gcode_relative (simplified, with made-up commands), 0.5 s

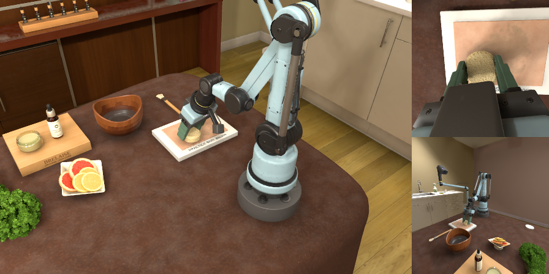R 217 -219 45, 30 -28 -91, -68 -73 0, 50. Camera 147 644 702, 2 -79 -62, -100 -3 1

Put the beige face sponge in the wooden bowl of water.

G91 G1 X-5.6 Y16.1 Z-0.6 A0.0 B0.0 C0.0 S49.0
